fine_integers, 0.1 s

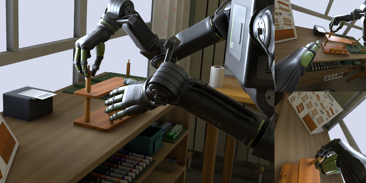R 517 -63 172, 4 3 -100, 80 60 6, 7, tips 16 35 124, 24 58 126, 6 57 125, -10 43 56, -22 42 51. L 336 202 158, -35 -74 -57, -93 37 7, 30, tips 56 -104 74, 27 -144 97, 4 -154 102, -18 -145 97, -40 -123 85. Base. Camera 372 1247 469, 0 -97 -26, -100 -1 6
51750,-6270,17165,13996,27858,785,712,1575,3540,12406,2415,5765,12593,633,5740,12533,-973,4342,5551,-2212,4177,5056,33602,20237,15769,12896,-18329,5853,2994,5554,-10392,7441,2669,-14391,9652,414,-15380,10201,-1751,-14491,9707,-3996,-12319,8479,0,0,0

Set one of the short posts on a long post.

51709,-6079,17069,20145,23650,655,0,1731,4709,12021,2215,4865,12293,598,5268,12261,-985,4277,5575,-2165,4139,5144,33601,20270,15760,12898,-18337,5853,2987,5566,-10376,7502,2669,-14343,9672,415,-15377,10205,-1725,-14517,9669,-4005,-12359,8397,-3,4,-1
